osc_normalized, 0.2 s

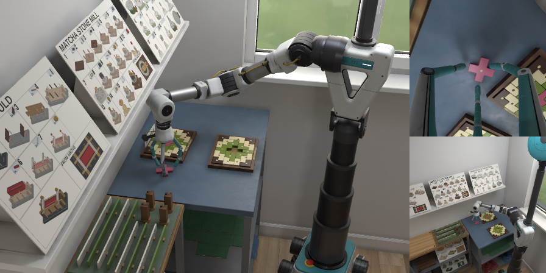R 336 -653 911, 0 0 -100, -92 -38 0, 68, tips 0 -40 199, 35 20 200, -35 20 199. Base. Camera 1787 285 2198, -74 -39 -55, -46 89 0

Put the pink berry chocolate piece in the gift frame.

[-0.001, -0.005, 0.001, 0.000, 0.000, 0.000, 0.22, 0.000, 0.000, 0.000, 0.000, 0.000, 0.000, 0.000, 0.000, 0.000, 0.000, 0.000, 0.000]
